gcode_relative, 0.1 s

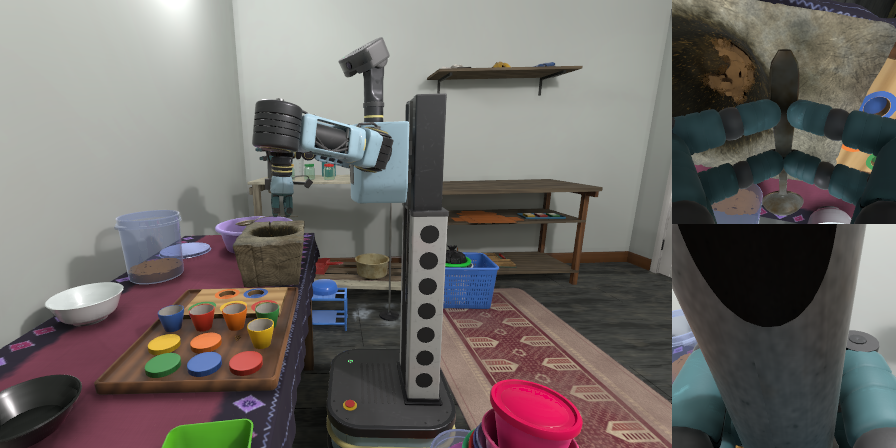R 525 -322 1076, 95 31 -5, 31 -95 0, 0, tips 19 12 115, 19 -17 84, -19 -20 80, -19 10 103. L 337 115 891, 8 -4 -100, -28 96 -6, 3, tips 18 9 108, 19 -10 108, -19 -8 108, -19 8 107. Base. Camera 118 1118 1106, 5 -97 -22, -100 -5 -2

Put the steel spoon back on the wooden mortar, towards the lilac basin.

T2 G91 G1 X0.6 Y-9.6 Z3.7 A-1.8 B1.7 C3.2 S0.0
